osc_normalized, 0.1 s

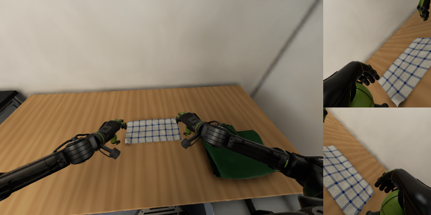R 450 -145 905, 31 10 -95, 89 31 33, 56, tips 14 11 125, 21 82 125, 4 82 125, -12 83 121, -28 85 109. L 439 155 902, 29 -11 -95, -88 35 -31, 56, tips 15 -11 124, 21 -82 125, 4 -82 125, -13 -83 121, -28 -85 109. Base. Head -6 46. Camera 102 -8 1419, 69 -7 -72, -10 -100 0

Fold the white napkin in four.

[0.061, 0.035, -0.006, -0.008, 0.015, 0.093, -0.19, 0.000, 0.000, 0.000, 0.000, 0.000, 0.000, 0.000, 0.000, 0.000, 0.000, 0.000, 0.000, 0.000, 0.000, 0.000, 0.005, -0.035, -0.005, 0.011, 0.017, -0.090, -0.18, 0.000, 0.000, 0.000, 0.000, 0.000, 0.000, 0.000, 0.000, 0.000, 0.000, 0.000, 0.000, 0.000, 0.000, 0.000, 0.000, 0.000, 0.000, 0.000, 0.000]
